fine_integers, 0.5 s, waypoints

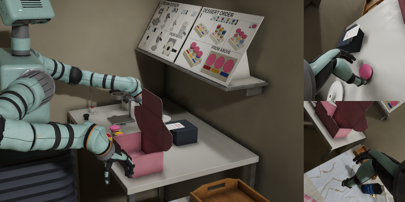R 223 -410 135, 0 0 -100, 97 23 0, 64, tips 12 1 105, 18 77 105, 3 77 105. L 601 149 52, 0 0 -100, -71 70 0, 62, tips 13 -2 105, 18 -76 105, 3 -77 105. Base. Camera -151 -1417 765, 41 85 -33, 90 -44 1
22295,-41001,13527,-19506,-24620,24,6395,1247,71,10450,1800,7712,10538,349,7739,10504,60140,14913,5196,-12124,28953,10,6164,1283,-235,10470,1773,-7634,10548,306,-7683,10531,0,0,0

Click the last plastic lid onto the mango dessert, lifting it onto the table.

22264,-40979,13542,-19510,-24626,19,6363,1251,147,10447,1797,7731,10536,343,7725,10502,60035,14612,2093,-12124,28954,10,4690,1283,-892,10470,1769,-7072,10549,317,-7206,10534,6,5,4
